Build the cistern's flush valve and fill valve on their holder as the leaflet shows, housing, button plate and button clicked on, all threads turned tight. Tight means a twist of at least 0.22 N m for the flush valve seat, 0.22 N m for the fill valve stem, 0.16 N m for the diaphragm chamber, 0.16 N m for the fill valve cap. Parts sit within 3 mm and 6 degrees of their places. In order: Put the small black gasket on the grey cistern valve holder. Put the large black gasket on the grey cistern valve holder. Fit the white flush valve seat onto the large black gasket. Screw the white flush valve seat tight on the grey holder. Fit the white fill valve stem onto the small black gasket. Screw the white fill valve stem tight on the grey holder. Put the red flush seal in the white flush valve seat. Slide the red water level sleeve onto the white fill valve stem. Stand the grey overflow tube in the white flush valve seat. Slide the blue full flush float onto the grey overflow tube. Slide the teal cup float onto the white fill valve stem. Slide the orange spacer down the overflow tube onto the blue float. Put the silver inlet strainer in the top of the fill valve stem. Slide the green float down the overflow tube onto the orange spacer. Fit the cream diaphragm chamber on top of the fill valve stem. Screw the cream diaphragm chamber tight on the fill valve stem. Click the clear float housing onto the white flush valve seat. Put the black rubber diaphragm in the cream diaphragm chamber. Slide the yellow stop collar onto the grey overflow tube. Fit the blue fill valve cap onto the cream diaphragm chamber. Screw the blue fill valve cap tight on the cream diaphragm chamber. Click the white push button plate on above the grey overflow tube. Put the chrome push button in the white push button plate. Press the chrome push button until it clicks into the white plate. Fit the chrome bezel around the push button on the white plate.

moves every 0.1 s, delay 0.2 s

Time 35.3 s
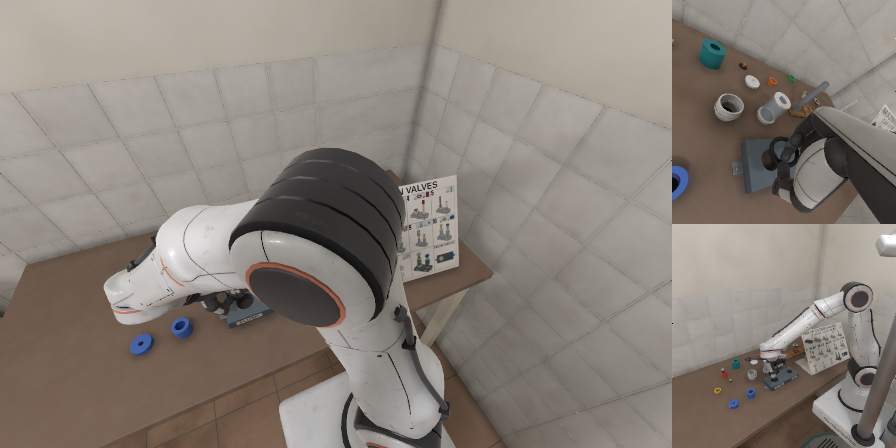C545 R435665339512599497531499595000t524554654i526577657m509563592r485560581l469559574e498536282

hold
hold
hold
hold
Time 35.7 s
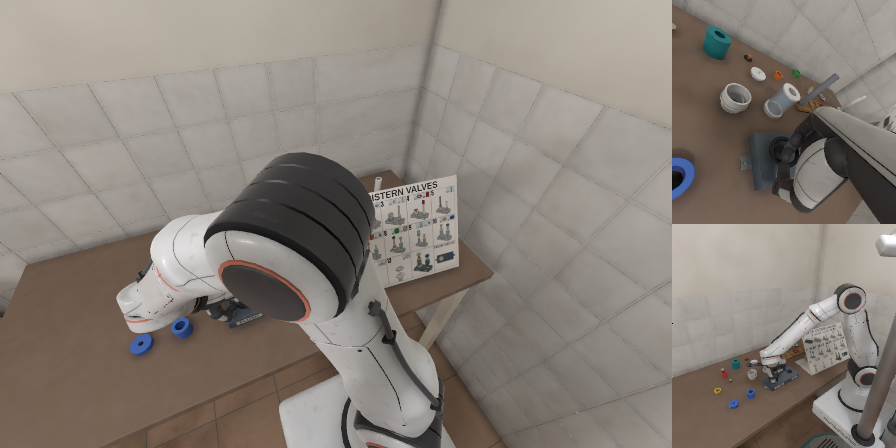C545 R435671339511599497530500595000t524554654i526577657m509563592r485560581l469559574e495537283

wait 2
R502501500501500502500
R503503500502500506500
R505504500503499509500
R505504500503500510500
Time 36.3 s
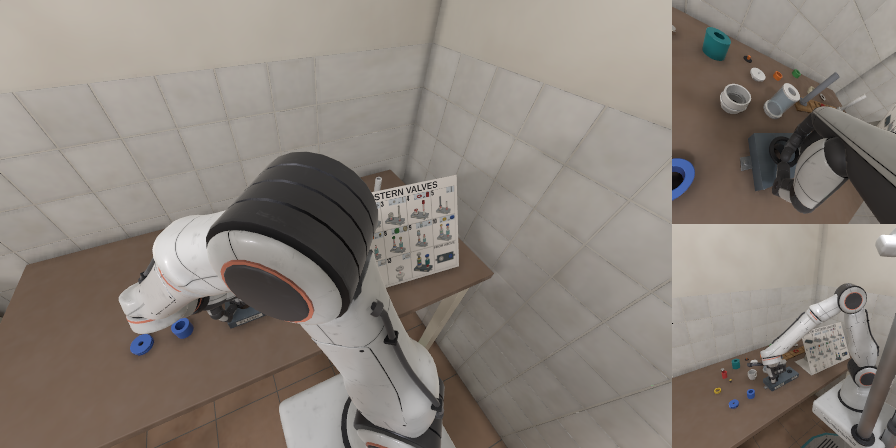C545 R435672339509600497530500595000t524554654i526577657m509563592r485560581l469559574e495537283

R505504500503500509500
R503504500502500505500
R502505499
R501505500
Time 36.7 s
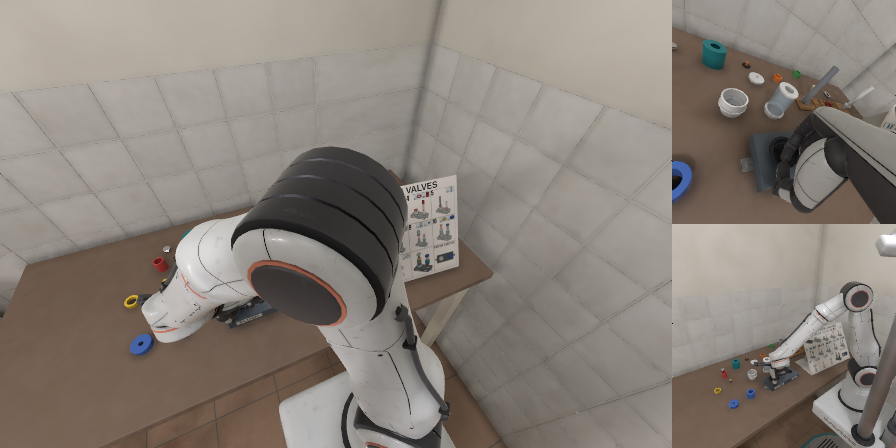C545 R436674339496600502530500595000t524554654i526577657m509563592r485560581l469559574e500535282

R501505500
R501505500
R501504500
R501499500
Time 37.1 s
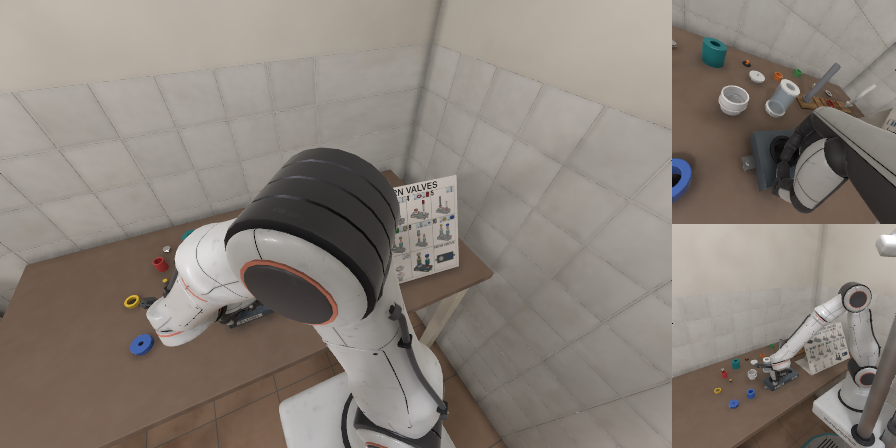C545 R436676339495600502530500595000t524554654i526576657m509563592r485560581l469559574e499536282

hold
hold
hold
hold
